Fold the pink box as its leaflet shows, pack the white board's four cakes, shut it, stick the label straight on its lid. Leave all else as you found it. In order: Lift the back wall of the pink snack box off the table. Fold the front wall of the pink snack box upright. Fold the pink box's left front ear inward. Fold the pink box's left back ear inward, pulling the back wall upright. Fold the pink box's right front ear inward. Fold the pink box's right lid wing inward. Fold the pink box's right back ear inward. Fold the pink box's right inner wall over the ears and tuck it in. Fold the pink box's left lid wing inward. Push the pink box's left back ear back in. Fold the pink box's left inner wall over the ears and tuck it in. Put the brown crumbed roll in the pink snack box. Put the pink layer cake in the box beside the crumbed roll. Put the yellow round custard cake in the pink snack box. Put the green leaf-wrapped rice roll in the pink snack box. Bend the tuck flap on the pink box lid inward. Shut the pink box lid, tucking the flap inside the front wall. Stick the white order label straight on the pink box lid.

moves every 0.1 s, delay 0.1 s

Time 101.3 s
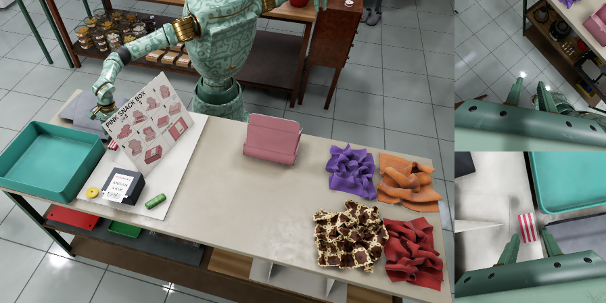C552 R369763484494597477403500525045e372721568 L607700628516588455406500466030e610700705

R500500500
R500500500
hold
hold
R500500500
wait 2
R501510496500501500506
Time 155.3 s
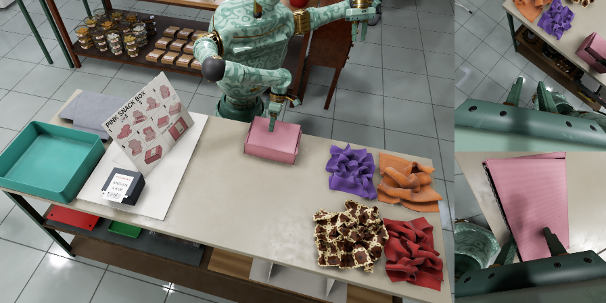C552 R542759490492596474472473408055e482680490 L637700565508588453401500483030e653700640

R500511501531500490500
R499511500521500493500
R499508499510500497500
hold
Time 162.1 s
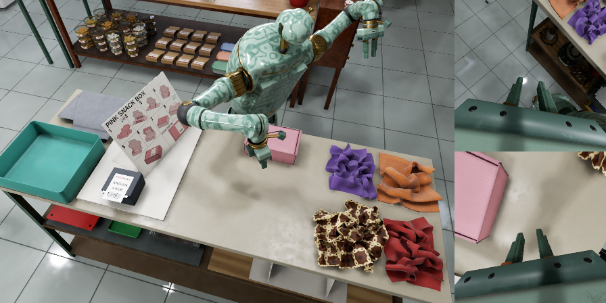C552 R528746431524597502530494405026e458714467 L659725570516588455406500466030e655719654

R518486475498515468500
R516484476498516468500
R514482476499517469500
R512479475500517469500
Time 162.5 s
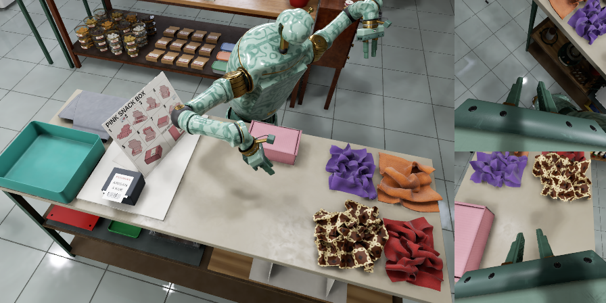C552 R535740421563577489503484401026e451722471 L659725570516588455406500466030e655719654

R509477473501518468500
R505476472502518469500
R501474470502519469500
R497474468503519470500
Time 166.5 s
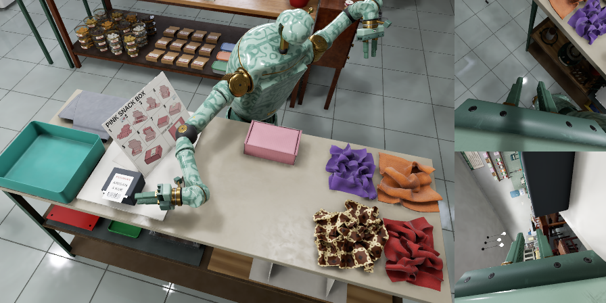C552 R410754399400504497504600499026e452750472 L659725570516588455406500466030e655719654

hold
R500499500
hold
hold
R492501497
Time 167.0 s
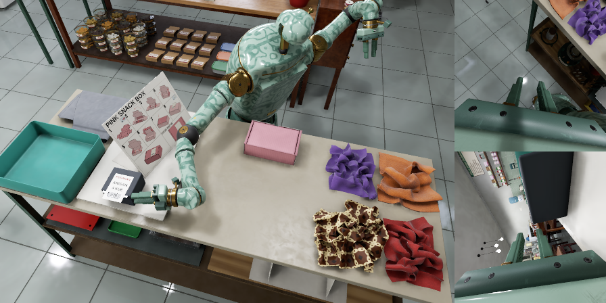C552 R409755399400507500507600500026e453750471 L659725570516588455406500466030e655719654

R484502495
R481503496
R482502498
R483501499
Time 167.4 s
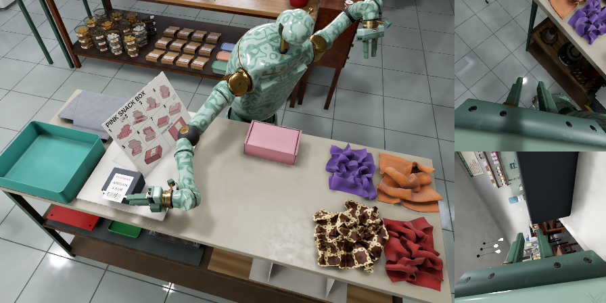C552 R403756398400507500507600500026e454749470 L659725570516588455406500466030e655719654

R483500500500500500500
R483500500
R484501500
R490500500
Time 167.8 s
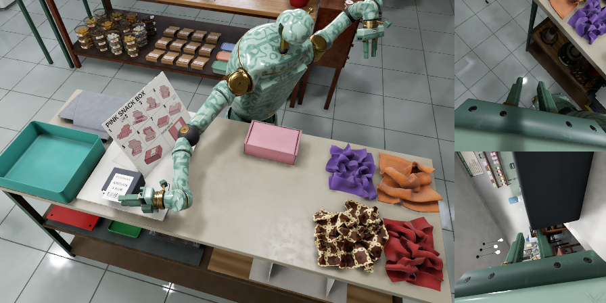C552 R396756398400506501506600500026e454748470 L659725570516588455406500466030e655719654

hold
hold
R500500501
hold
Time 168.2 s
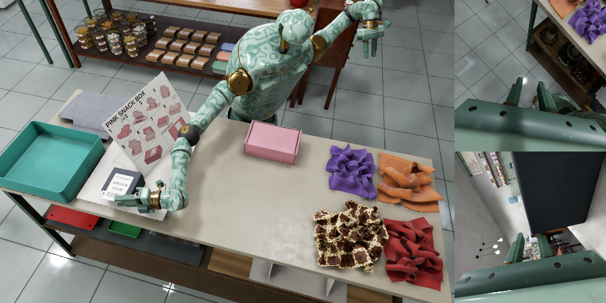C552 R394756398400506500506600500026e454748469 L659725570516588455406500466030e655719654

hold
R500499500500500500494
hold
R500500501500500500494
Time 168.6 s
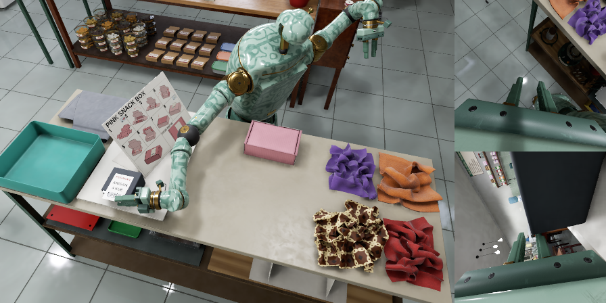C552 R394756398400506500506600500020e454748469 L659725570516588455406500466030e655719654

hold
R500499500500500500495
R500499500
R500499500500500500497
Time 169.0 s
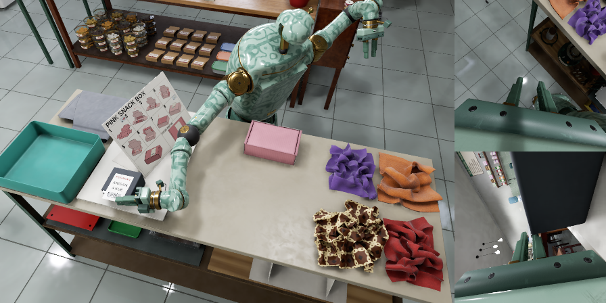C552 R394757398400506500506600500010e454748469 L659725570516588455406500466030e655719654

hold
R500500501500500500497
hold
hold
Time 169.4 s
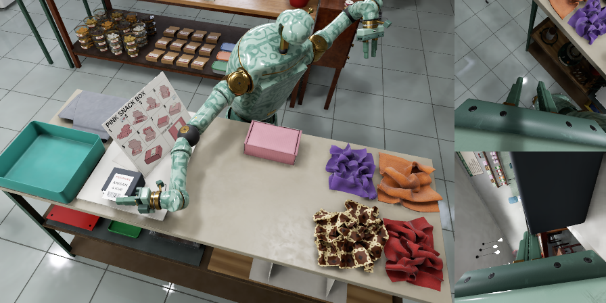C552 R394757398400506500506600500000e454748469 L659725570516588455406500466030e655719654

hold
R500494502
R500488503
R501484504
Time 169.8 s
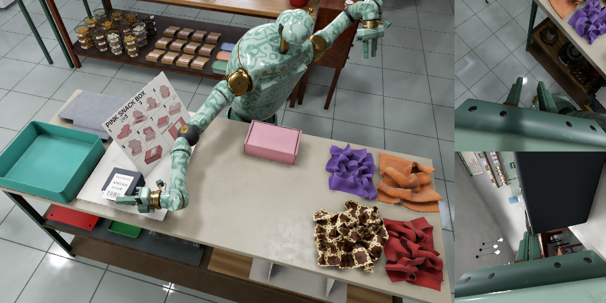C552 R394755398400506500506600500000e454748470 L659725570516588455406500466030e655719654

R501483505
R501482506
R501480507
R501477507
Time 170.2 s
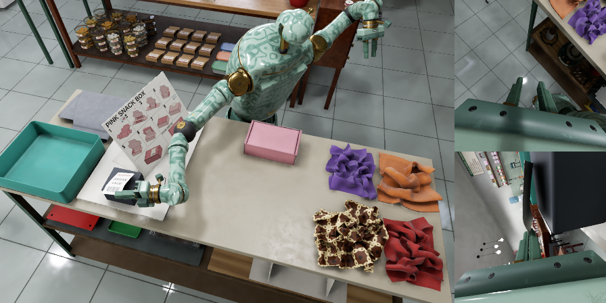C552 R394748400400506500506600500000e450745472 L659725570516588455406500466030e655719654

R501474507
R501472507e492485506
R501473506
R500482504
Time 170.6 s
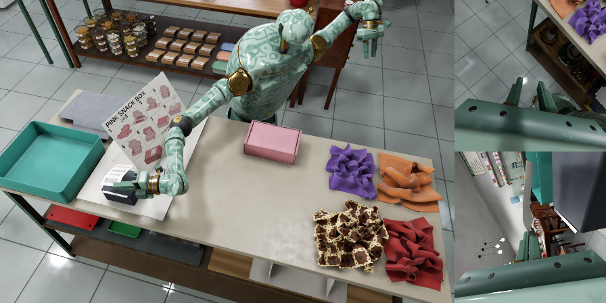C552 R395736403400506500506600500000e446738475 L659725570516588455406500466030e655719654

R500493502
hold
hold
R512498477500490500500
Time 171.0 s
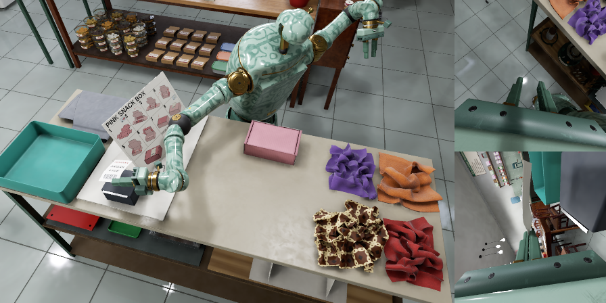C552 R395734403400506500506600500000e446738475 L659725570516588455406500466030e655719654

R526496454500480501500
R534495444499475502500
R535494446499475502500
R538492448499475502500
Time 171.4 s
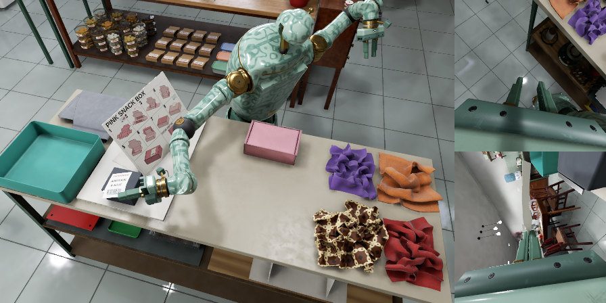C552 R406733385404505474505600501000e450740472 L659725570516588455406500466030e655719654

R542492450499475503500
R546491453498474504500
R548491455498474504500
R550490460497475503500
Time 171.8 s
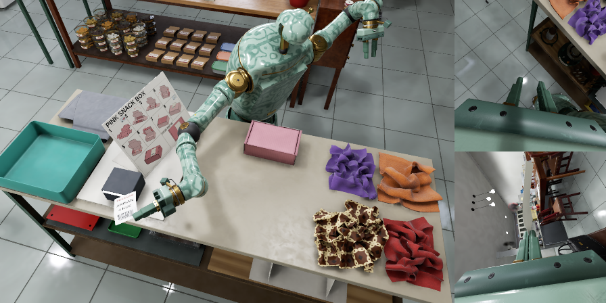C552 R424729365419500442500600500000e455742467 L659725570516588455406500466030e655719654

R553490463497475503500e508497493
R556490467497476503500e508497495
R557489470496476503500
R560489473496475502500
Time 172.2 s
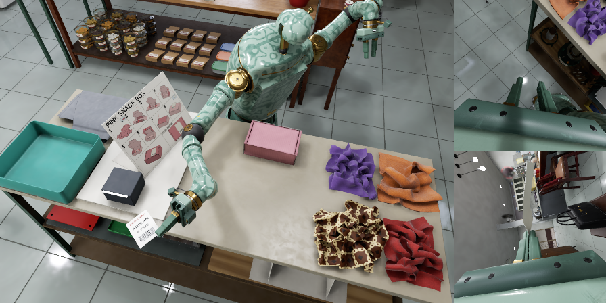C552 R449725348446494416497600495000e461741464 L659725570516588455406500466030e655719654

R562490478496475502500
R563490483495476502500
R564491486495476502500
R564492491496476501500
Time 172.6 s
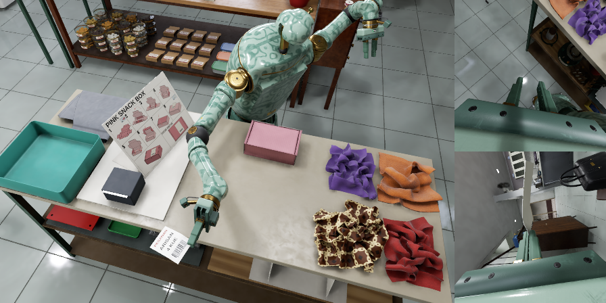C552 R472721341474488404497599488000e464742462 L659725570516588455406500466030e655719654

R564491495497475500500
R565492500497475500500
R565494504497475500500
R565495508497475500500
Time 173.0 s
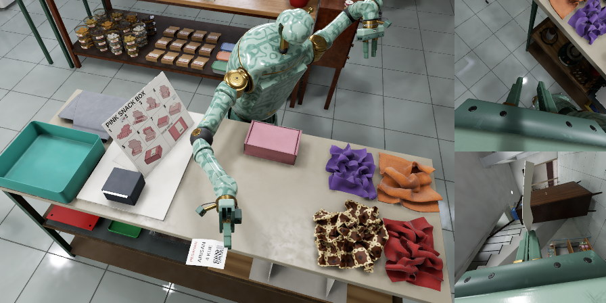C552 R499718339508483402501599483000e468742460 L659725570516588455406500466030e655719654

R564496512498475500500
R564497517499475500500
R562498521500475500500
R561500525500474500500
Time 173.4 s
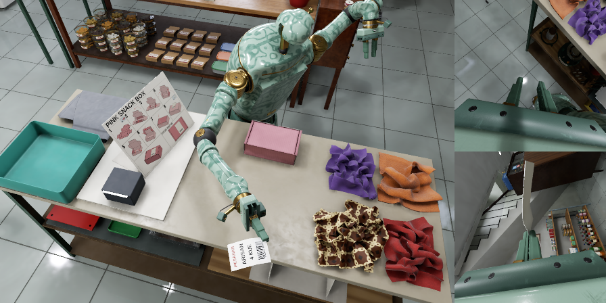C552 R526717345541481411508598483000e472741458 L659725570516588455406500466030e655719654

R559501530500474500500
R556503534501474501500
R555504538502474502500
R551505541502474502500
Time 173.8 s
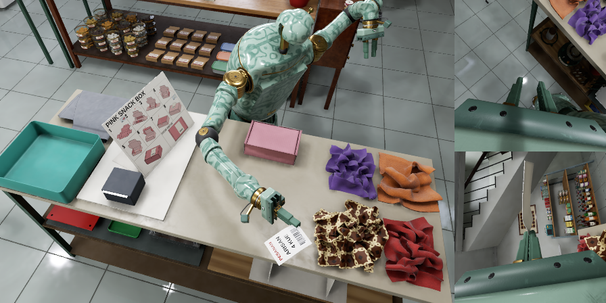C552 R550718357571482432513598487000e474737457 L659725570516588455406500466030e655719654

R549506545502473503500
R544507547502474504500
R540508551502474504500
R536510554501473505500
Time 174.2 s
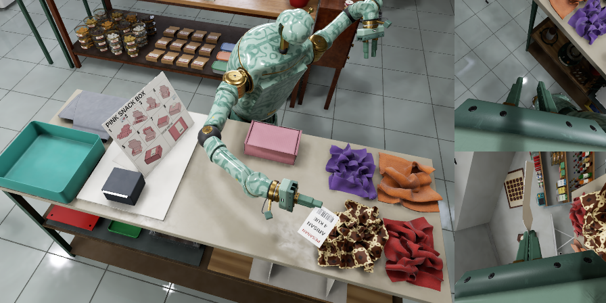C552 R570721376591488462511599495000e477734456 L659725570516588455406500466030e655719654

R533510556501473505500
R527510558501473505500
R522510561500472505500
R517511563499471506500
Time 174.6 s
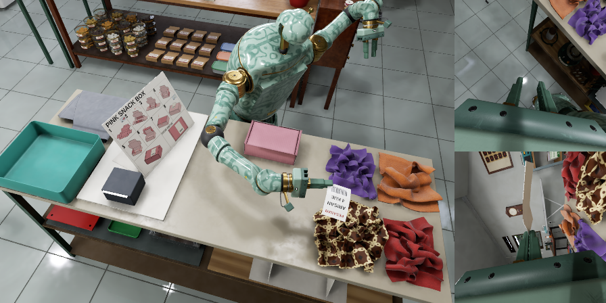C552 R582725399600494499506600500000e479733455 L659725570516588455406500466030e655719654

R513511565499471506500
R506510566499470505500
R500510566499469504500
R495509563498469503500
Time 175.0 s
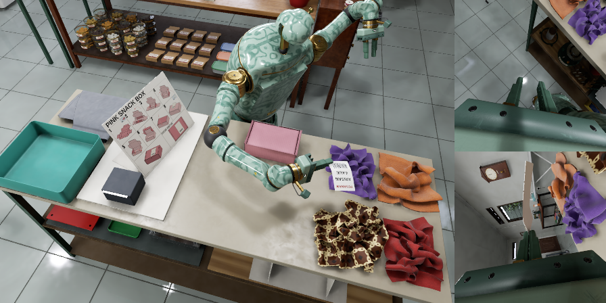C552 R587730426592502539499600499000e482733454 L659725570516588455406500466030e655719654

R490508562498469503500
R484507562499468503500
R481506557499470502500
R487503536499480501500
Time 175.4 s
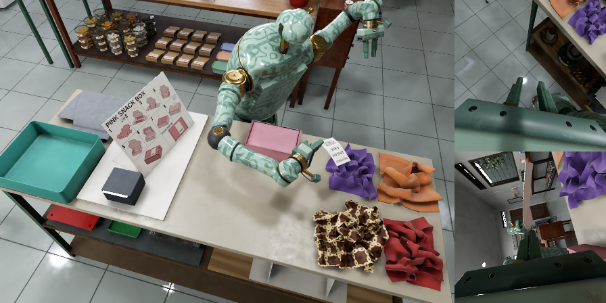C552 R582733452566506575496600496000e486733453 L659725570516588455406500466030e655719654

R495501514
hold
hold
hold
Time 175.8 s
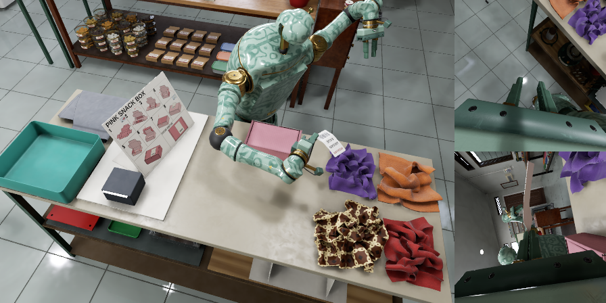C552 R580733458557507582496600494000e488733453 L659725570516588455406500466030e655719654

B500503495
B499509487
B499516477
B499523467
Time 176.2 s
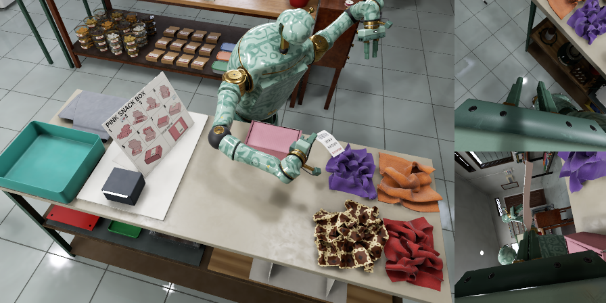C552 R578734458559507581496600495000e487733455 L660725568515588455405500469030e657719653

B499530458
B498535450
B498540442
B499545435
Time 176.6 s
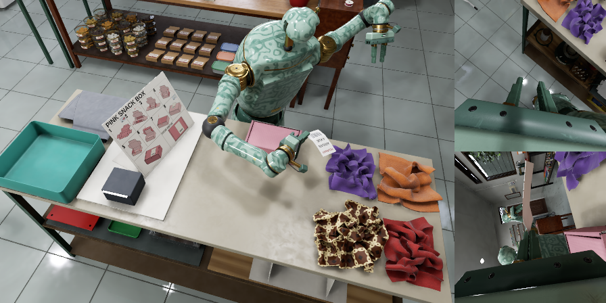C552 R570734461569507572495600495000e480733467 L666725559509588453402500481030e672719644

B499549430
B499553425
B500555421
B500557418
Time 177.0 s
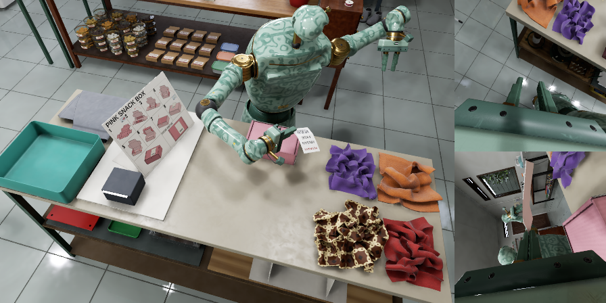C552 R559733467583507556494600496000e472733492 L673725543499588452400500502030e696719626

B500557417
B499557418
B499557418
B499556420
